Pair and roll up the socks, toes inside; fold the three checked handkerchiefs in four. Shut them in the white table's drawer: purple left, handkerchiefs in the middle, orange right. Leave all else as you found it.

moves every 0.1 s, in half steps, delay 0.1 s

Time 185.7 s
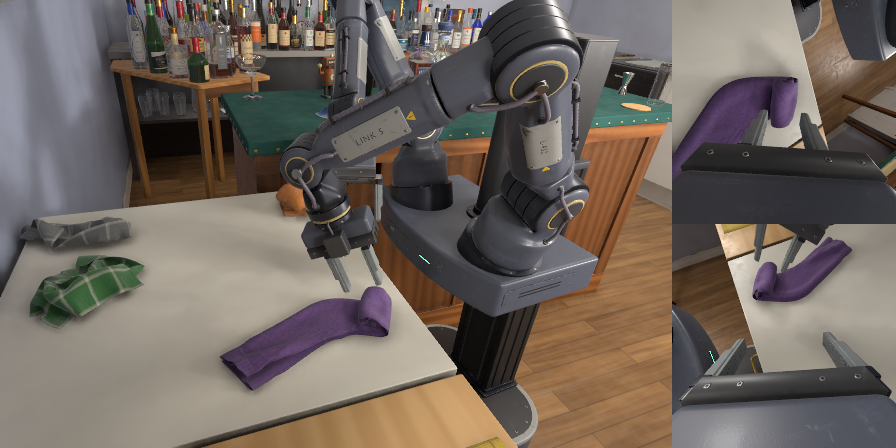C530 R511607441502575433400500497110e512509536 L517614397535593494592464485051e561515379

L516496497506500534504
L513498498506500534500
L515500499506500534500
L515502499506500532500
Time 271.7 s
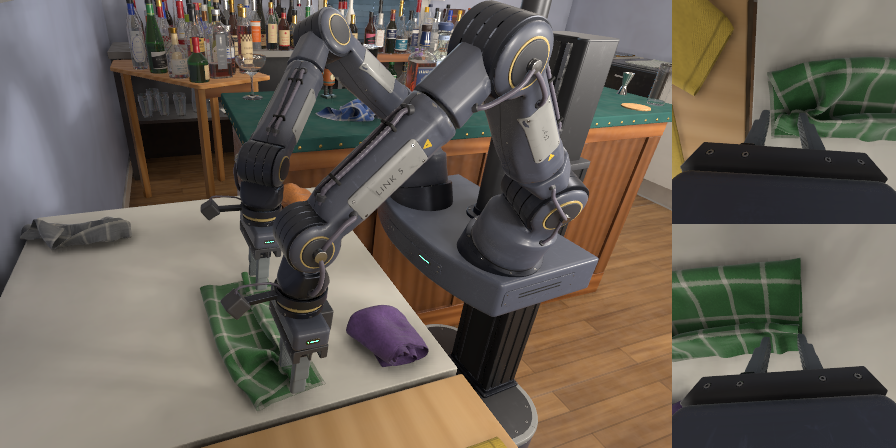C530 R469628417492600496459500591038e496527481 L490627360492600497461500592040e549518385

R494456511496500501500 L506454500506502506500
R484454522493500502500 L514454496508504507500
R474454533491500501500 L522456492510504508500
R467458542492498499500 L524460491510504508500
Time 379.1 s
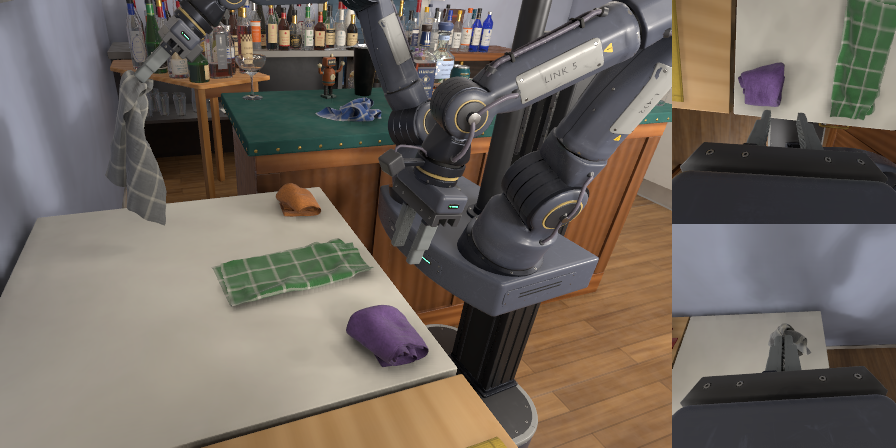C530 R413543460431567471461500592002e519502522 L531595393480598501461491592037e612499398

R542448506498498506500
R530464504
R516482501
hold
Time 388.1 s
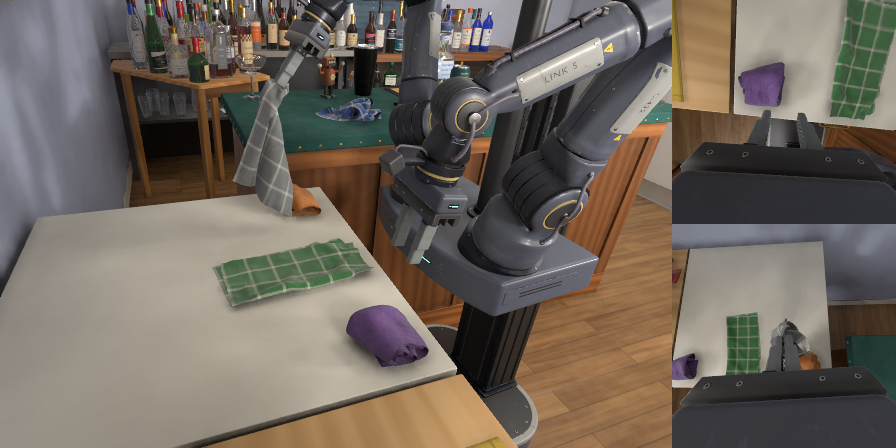C530 R473551480447582477460500592002e555503553 L532595393480598501461491592037e612499398

hold
hold
hold
hold
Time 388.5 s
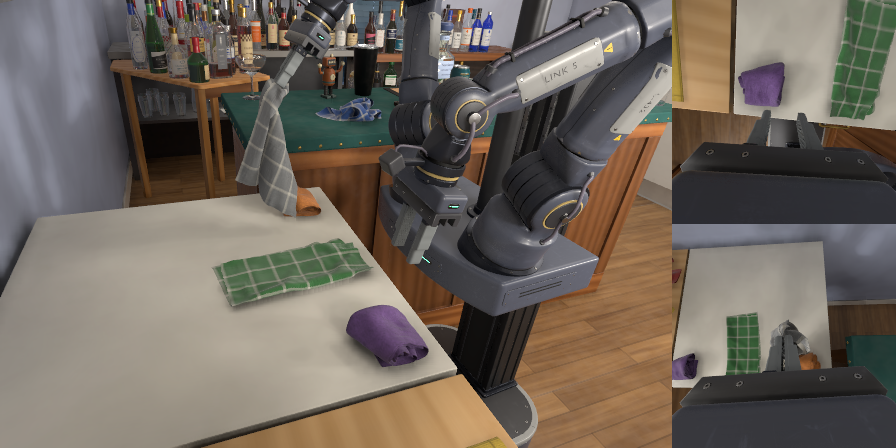C530 R473551480447582477460500592002e555503553 L532595393480598501461491592037e612499398

hold
hold
hold
hold
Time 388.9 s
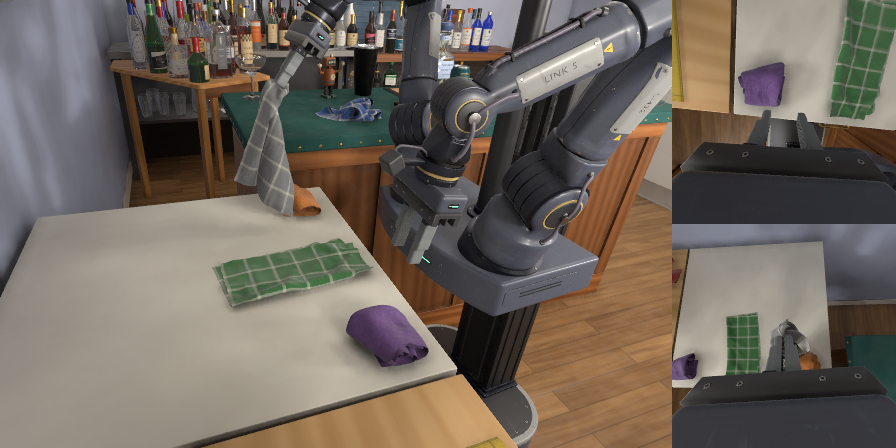C530 R473551480447582477460500592002e555503553 L532595393480598501461491592037e612499398

hold
hold
hold
hold
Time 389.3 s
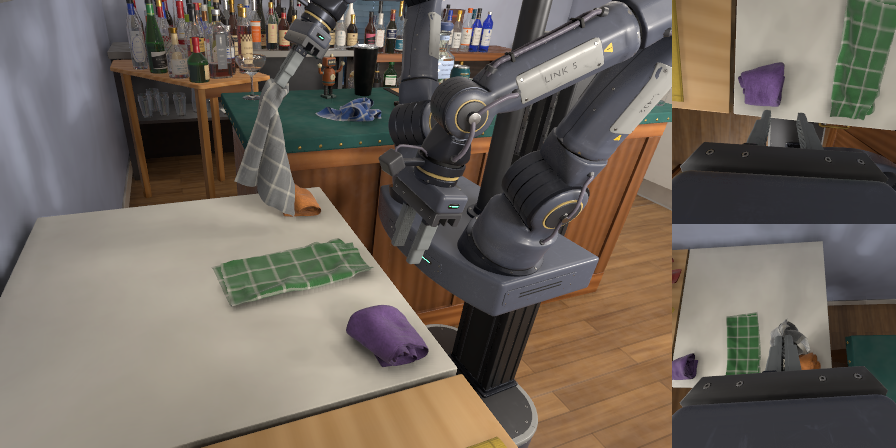C530 R473551480447582477460500592002e555503553 L532595393480598501461491592037e612499398

hold
hold
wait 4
R494508498
R485518493
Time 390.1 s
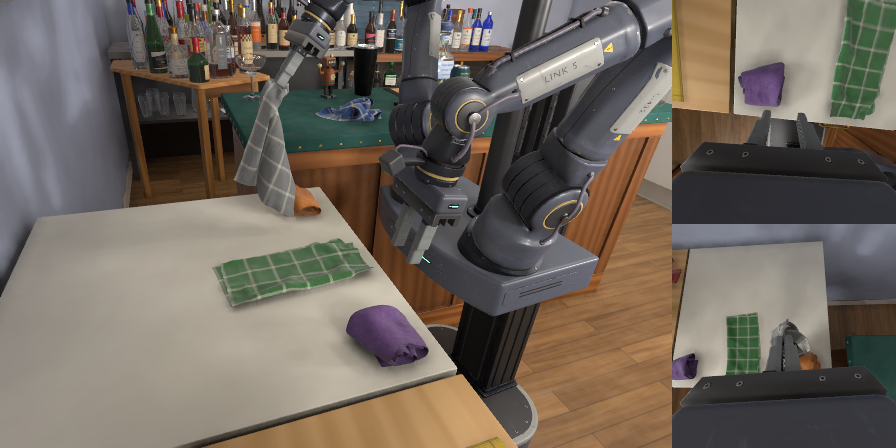C530 R473551480447582477460500592002e555503553 L532595393480598501461491592037e612499398

R478530490
R472536489
R468540487
R465542486
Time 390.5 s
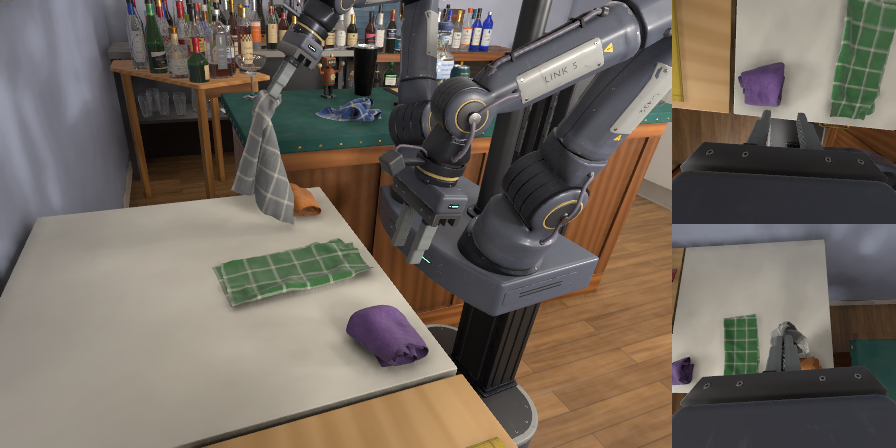C530 R468558477448582477460500592002e550501548 L532595393480598501461491592037e612499398

R461544489
R458544492
R456546494
R456546494
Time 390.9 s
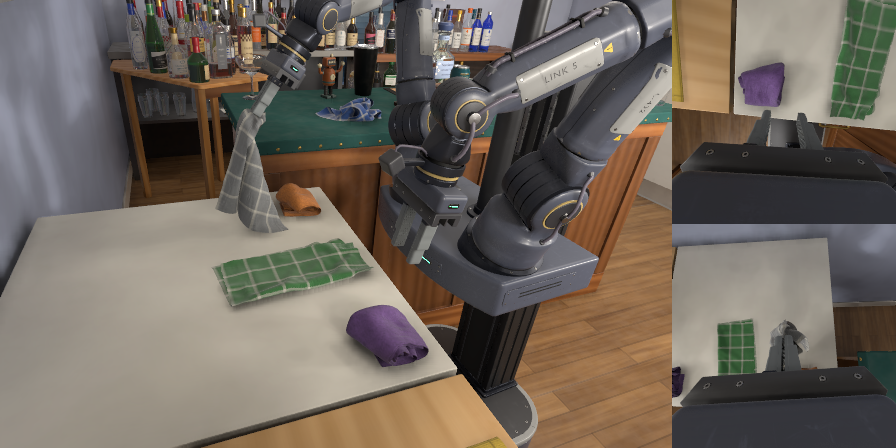C530 R460566475448582477460500592002e544499543 L532595393480598501461491592037e612499398

R456544494
R455544495
R456544494
R458546494
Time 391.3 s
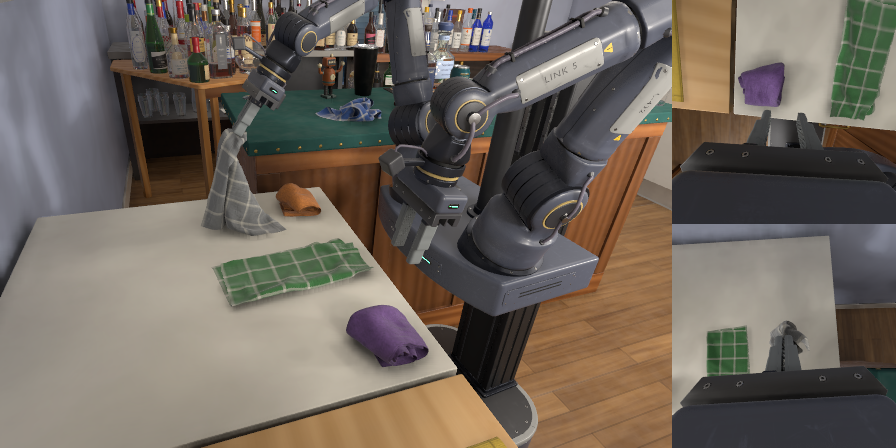C530 R449578473448582477460500592002e533499533 L531595393480598501461491592037e612499398

R458548494
R460544495
R458546492
R458546494
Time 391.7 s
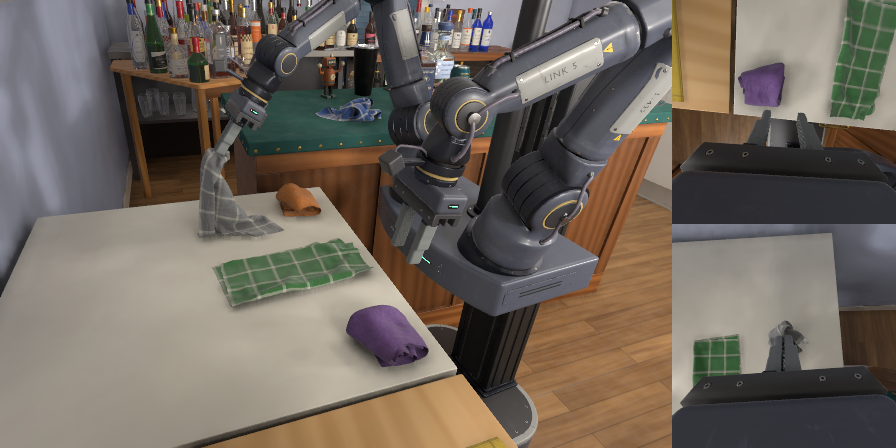C530 R440587472448582477460500592002e525500528 L531595393480598501461491592037e612499398

R460546495
R458546494
R460544493
R462544494
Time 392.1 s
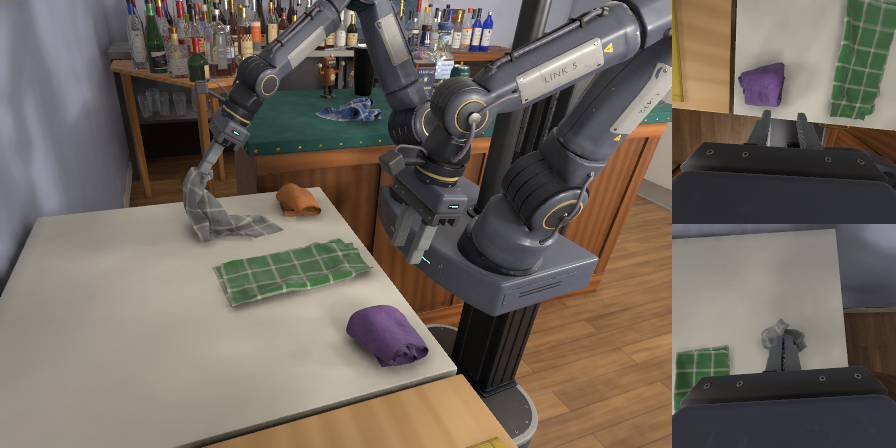C530 R429599470448582477460500592002e511506520 L531595393480598501461491592037e612499398

R464542494
R464542494
R466540495
R466540495
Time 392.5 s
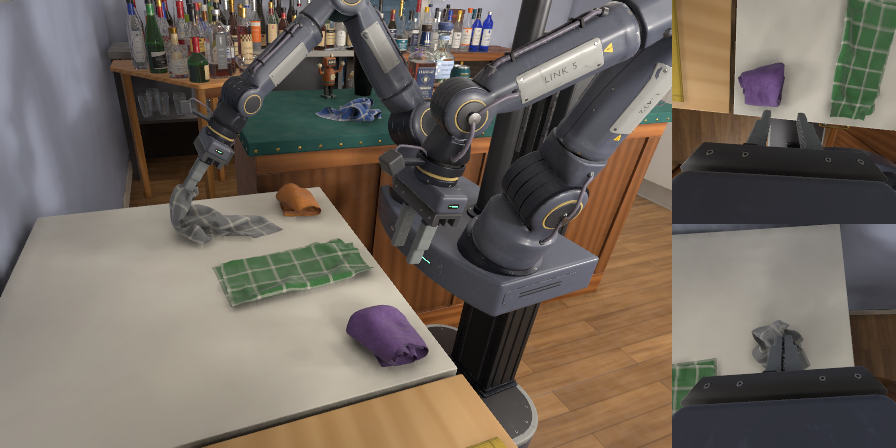C530 R421609469448582477460500592002e502512515 L531595393480598501461491592037e612499398

R466540495
R466542495
R474530496
R482520498
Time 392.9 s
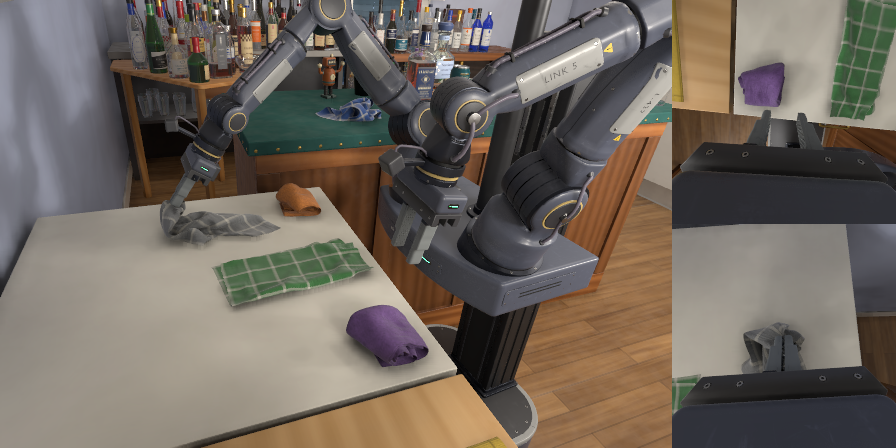C530 R413618467448582477460501592002e494519512 L531595393480598501461491592037e612499398

R494508500
R500502500
hold
hold
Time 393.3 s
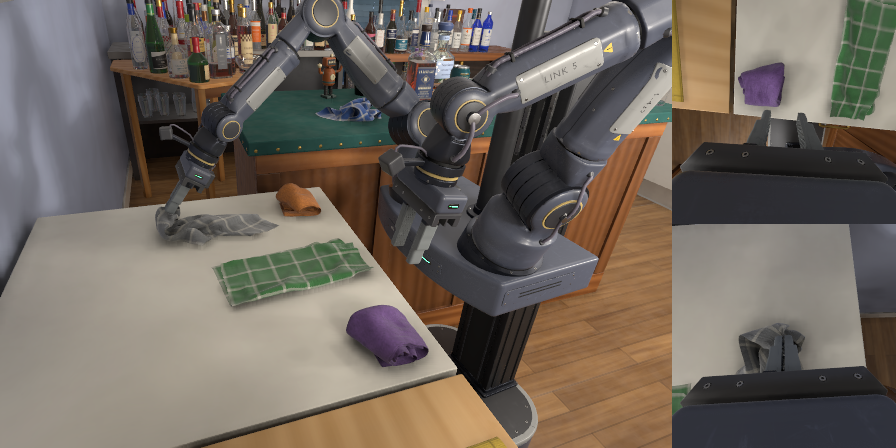C530 R412620467448582477460501592002e493520512 L531595393480598501461491592037e612499398

R502498501502500501538
hold
hold
hold
hold
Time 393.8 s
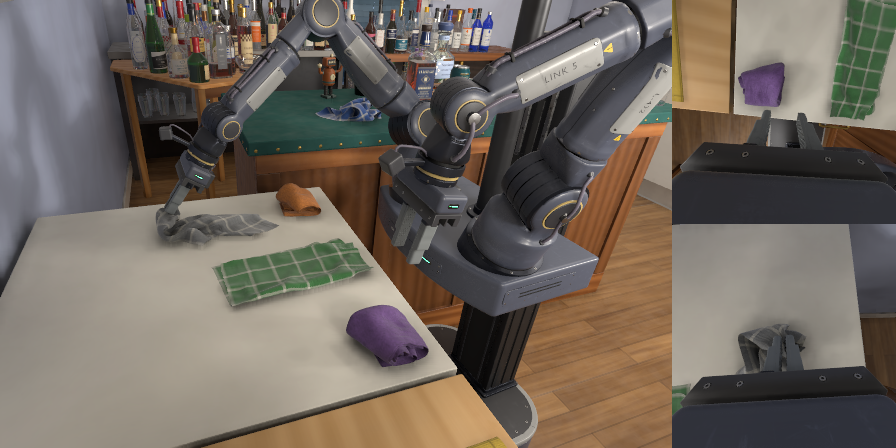C530 R412620467447582477460500592020e493520511 L531595393480598501461491592037e612499398

hold
hold
hold
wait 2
R504480501
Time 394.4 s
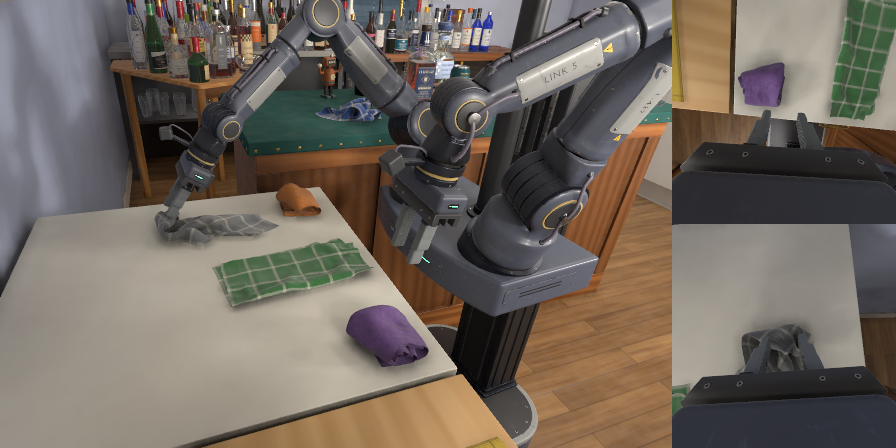C530 R412620467447582477460500592040e493520511 L531595393480598501461491592037e612499398

R508458503
R517440506501500498500
R528432510501500496500
R542430514502500494500
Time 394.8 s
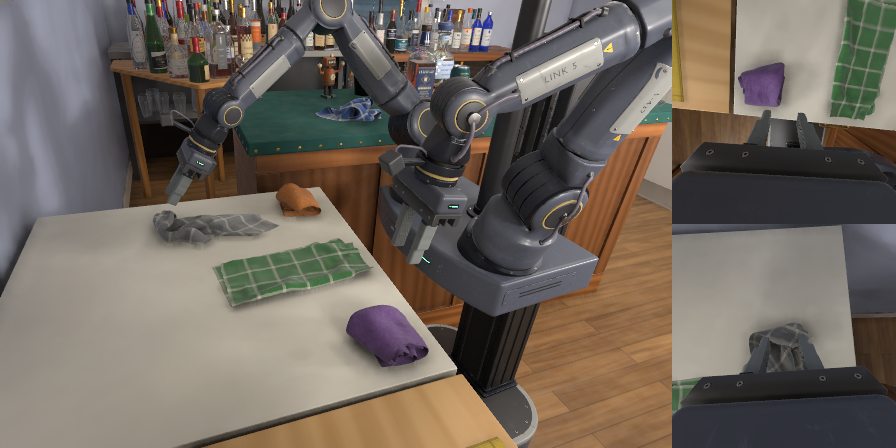C530 R414611468448582478460500592040e497517514 L531595393480598501461491592037e612499398

R554436514503500491500
R564446515504500489500
R569456515504500489500
R575466517506500489500
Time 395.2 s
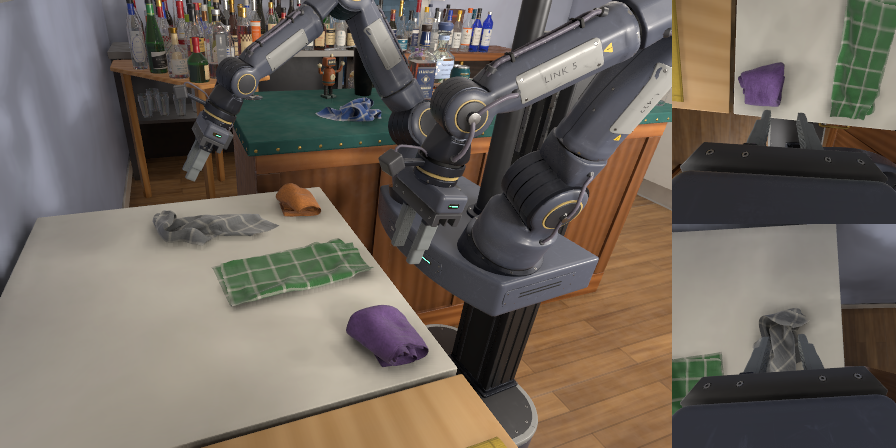C530 R428597471454587480460500592040e510507522 L531595393480598501461491592037e612499398

R578470518506500487500
R580478520507500485500
R582482521507500485500
R583484524505500485500
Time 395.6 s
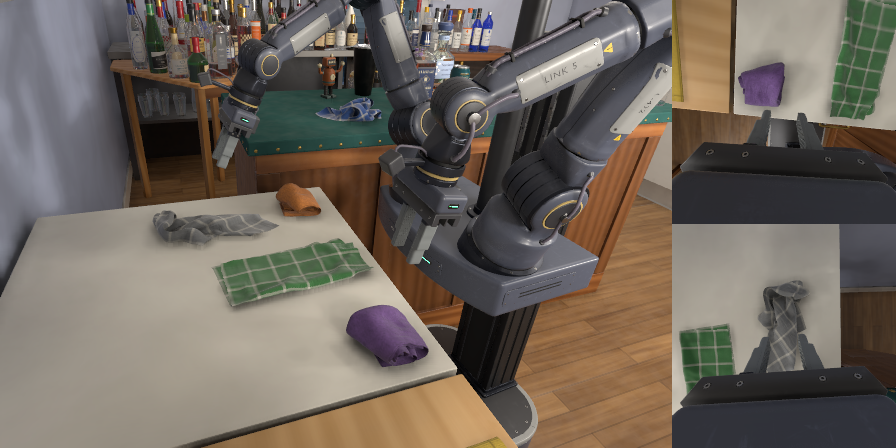C530 R443592475462591484460500592040e518503526 L531595393480598501461491592037e612499398

R583486524505500485500
R583490524507500485500
R581492523507500485500
R563496519504500489500
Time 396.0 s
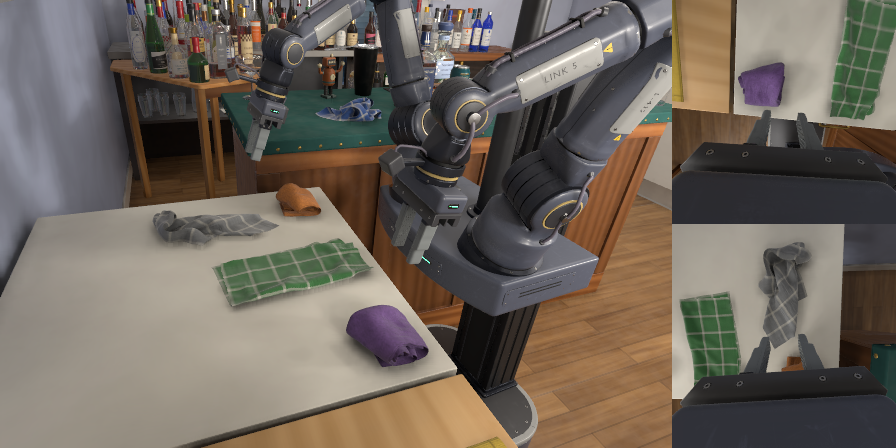C530 R462590480473595488460500592040e531499534 L531595393480598501461491592037e611499398

R544498513503500492500
R525500508
R508498503501500498500
hold
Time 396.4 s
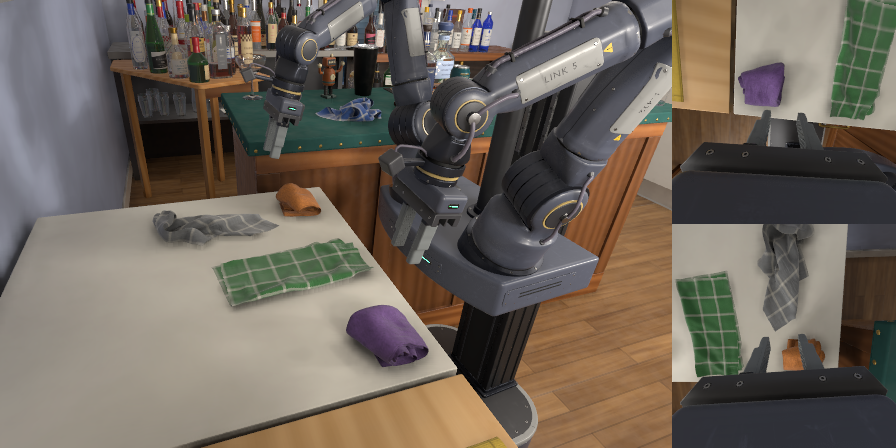C530 R468589482476596489460500592040e535499536 L531595393480598501461491592037e611499398

hold
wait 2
E494499
E474496
E444491
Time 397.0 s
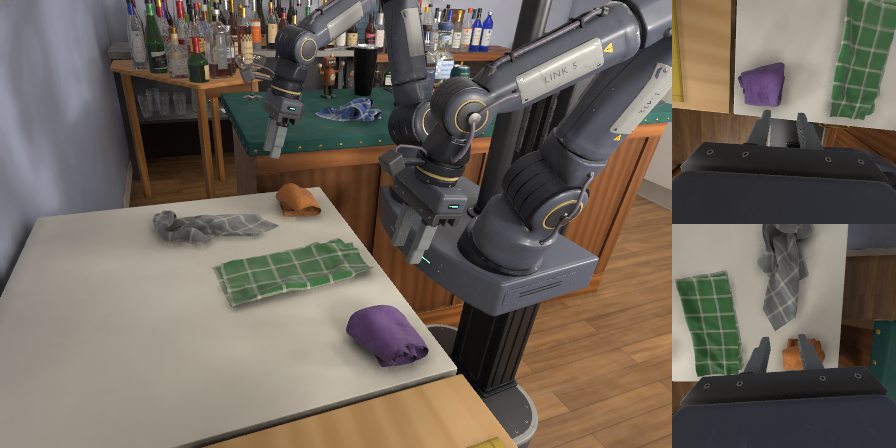C530 R468589482476597490460500592040e534499536 L531595393480598501461491592037e612499398

E411486
E381481
E360477
E349476
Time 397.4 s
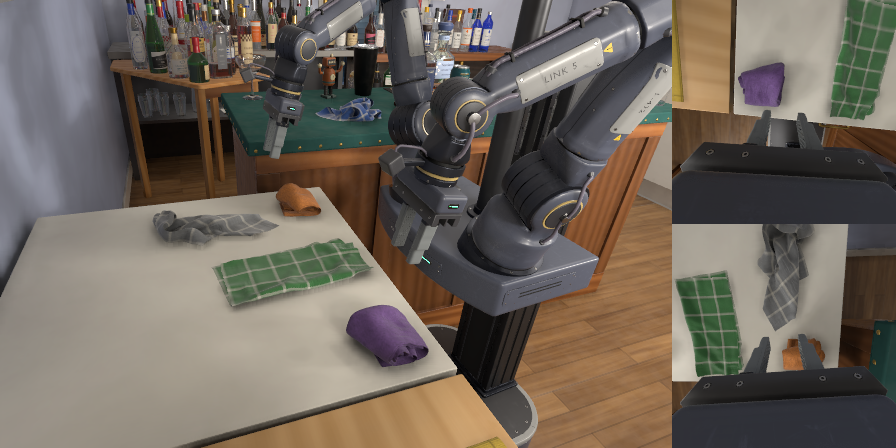C530 R468589482476597489460500592040e534499536 L531595393480598501461491592037e612499398

E347475
E358477
E377480
E406485
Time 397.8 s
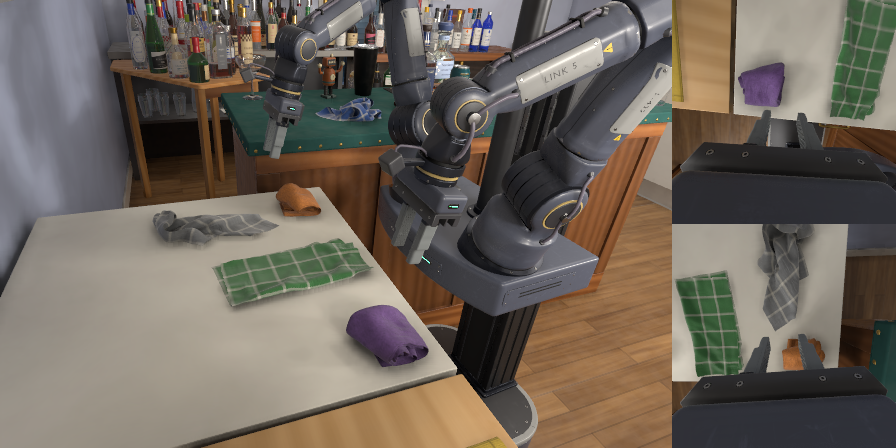C530 R468589482476597489460500592040e534499536 L531595393480598501461491592037e612499398

E441491
hold
hold
hold
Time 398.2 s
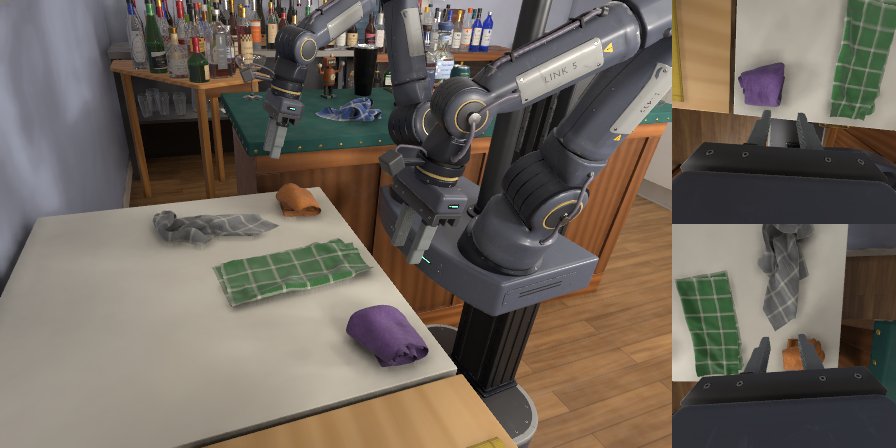C530 R468589482476597489460500592040e534499536 L531595393480598501461491592037e612499398

hold
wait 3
E496514
E489540
E481565
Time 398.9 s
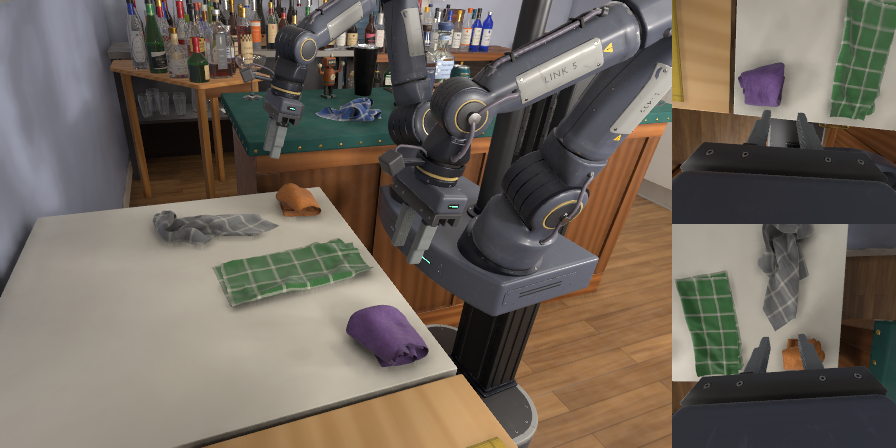C530 R468589482476597489460500592040e534499536 L531595393480598501461491592037e612499398

E478576
E481563
hold
hold
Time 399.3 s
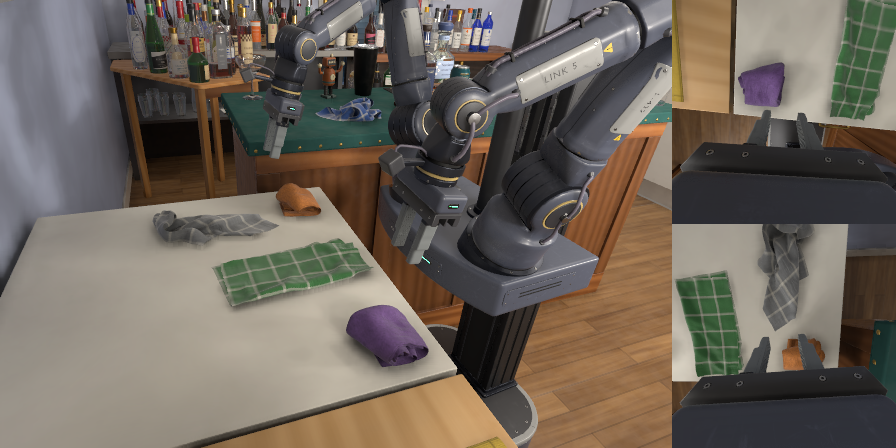C530 R468589482476597489460500592040e534499536 L531595393480598501461491592037e612499398

hold
hold
hold
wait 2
B497500500
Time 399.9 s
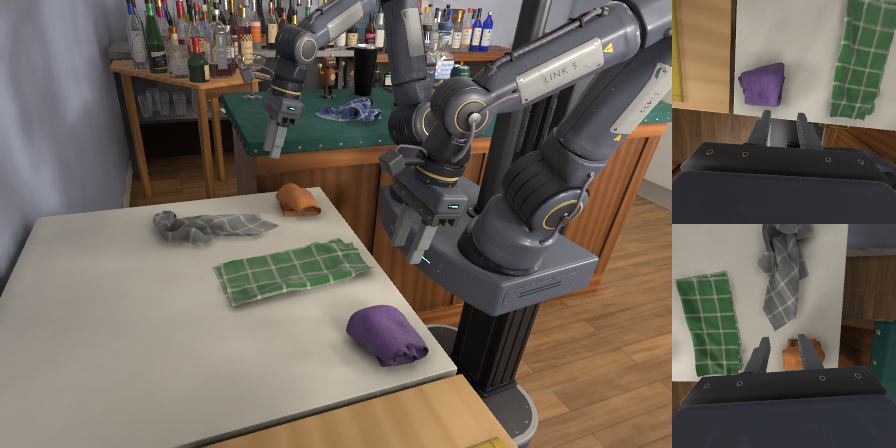C530 R468589482476597489460500592040e534499536 L531595393480598501461491592037e612499398

B488500500
B474500500
B461500500
B450500500
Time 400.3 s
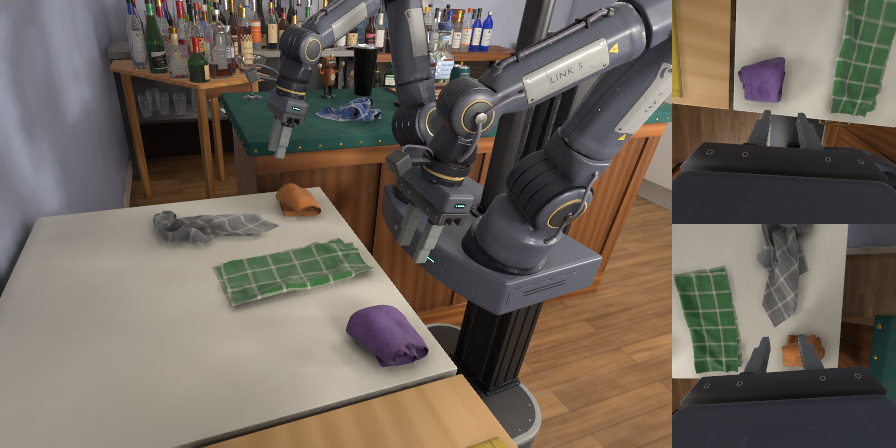C530 R472590484477597490460500592040e539499538 L536595395481598501461491592037e617499400

B443500500
B438500500
B439500500
B439500501
